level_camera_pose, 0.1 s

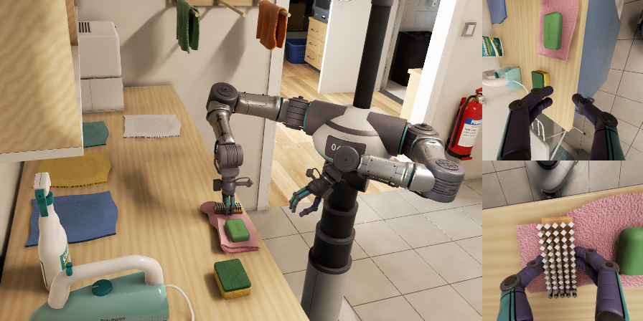R 2 716 1046, 0 100 0, 27 0 -96, 31, tips 0 -24 96, 8 18 97, -8 18 97. L 178 610 900, -59 79 -16, 76 61 22, 21, tips 0 17 96, 8 -16 97, -8 -16 97. Camera 740, 3 47 88, 100 -6 0
R500679511500600500527500404031t500500500i500500500m500500500 L545652475441579484576561522021t500500500i500500500m500500500

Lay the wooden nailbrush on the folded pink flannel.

R500679511500600500527500404038t500495500i500506500m500506500 L544652475441579484576561522021
